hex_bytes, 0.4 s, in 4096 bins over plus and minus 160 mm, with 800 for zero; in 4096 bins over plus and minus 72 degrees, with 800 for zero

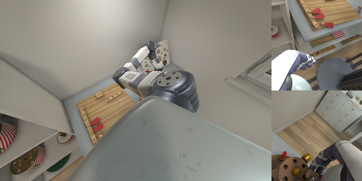R 189 549 582, 5 100 4, 74 -1 -67, 8, tips 15 34 125, 24 56 125, 6 58 125, -10 42 56, -22 42 51. L -262 515 -301, 68 74 1, 41 -37 -83, 96, tips 15 12 123, 21 -106 124, 4 -106 125, -13 -107 122, -28 -104 102. Base. Head -58 55. Camera 1551, 0 82 58, 100 0 0

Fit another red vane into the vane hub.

7F97F586A7E67F07FDFFF800800800800800800800800800800800800800800800800800800800800800000800800800800800800800800800800800800800800800800800800800800
